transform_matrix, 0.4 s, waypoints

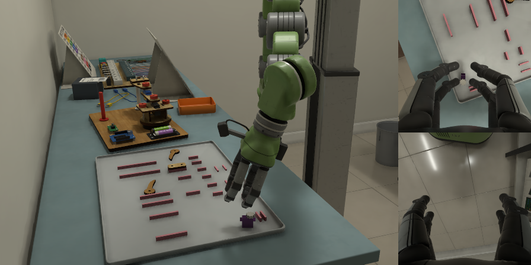R 71 -457 520, 0 0 -100, 99 13 0, 126, tips 18 -74 147, 18 74 147, -18 74 147, -18 -74 147. L 231 751 898, 37 -1 -93, -3 -100 0, 20, tips 19 18 146, 18 -18 146, -18 -17 146, -18 17 146. Base. Camera 246 1480 1314, 8 -93 -36, -100 -7 -3
right matrix: -0.132 0.991 0.001 0.071 0.991 0.132 0.001 -0.457 0.001 0.001 -1.000 0.520; gripper: 0.126; thumb: 0.018 -0.074 0.147; index: 0.018 0.074 0.147; middle: -0.018 0.074 0.147; ring: -0.018 -0.074 0.147
left matrix: 0.930 -0.032 0.366 0.231 -0.029 -0.999 -0.013 0.751 0.366 0.002 -0.931 0.898; gripper: 0.020; thumb: 0.019 0.018 0.146; index: 0.018 -0.018 0.146; middle: -0.018 -0.017 0.146; ring: -0.018 0.017 0.146
base: 0.000 0.000 0.000

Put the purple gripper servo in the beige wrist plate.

right matrix: -0.131 0.991 0.001 0.071 0.991 0.131 0.000 -0.457 0.000 0.001 -1.000 0.520
left matrix: 0.935 0.001 0.356 0.230 0.002 -1.000 -0.001 0.754 0.356 0.002 -0.935 0.853; middle: -0.018 -0.017 0.147; ring: -0.018 0.017 0.147
